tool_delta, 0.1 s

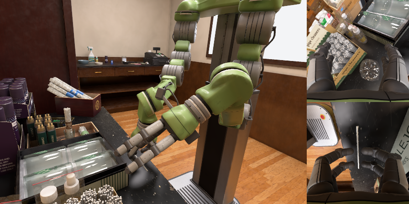R -31 417 588, -11 97 20, -87 0 -50, 16, tips 18 -16 131, 18 16 131, -18 16 131, -18 -16 131. L -23 233 339, -76 64 -12, 23 43 87, 126, tips 18 74 147, 18 -74 147, -18 -74 147, -18 74 147. Camera 441, 1 31 95, 100 -5 0

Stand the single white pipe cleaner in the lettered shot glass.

R503500516500500500499i500500500m500501500r500499500 L500500500
